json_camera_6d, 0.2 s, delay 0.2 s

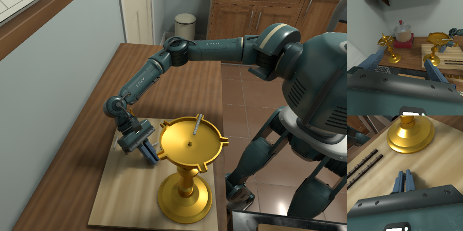R -63 141 760, 56 80 19, -61 56 -56, 6. L 332 76 282, -92 37 14, -2 -40 92, 110. Base. Camera 667, 1 -71 -70
{"right": {"position": [-0.063, 0.141, 0.760], "rotation": [0.558, -0.198, -0.806, -0.608, 0.563, -0.560], "gripper": 0.006}, "left": {"position": [0.332, 0.076, 0.282], "rotation": [-0.393, -0.841, -0.371, -0.020, -0.395, 0.918], "gripper": 0.110}, "base": [0.000, 0.000, 0.000]}

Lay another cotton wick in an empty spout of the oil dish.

{"right": {"position": [-0.063, 0.096, 0.713], "rotation": [0.551, -0.192, -0.812, -0.623, 0.554, -0.553], "gripper": 0.006}, "left": {"position": [0.332, 0.076, 0.282], "rotation": [-0.393, -0.842, -0.371, -0.020, -0.395, 0.918], "gripper": 0.110}, "base": [0.000, 0.000, 0.000]}
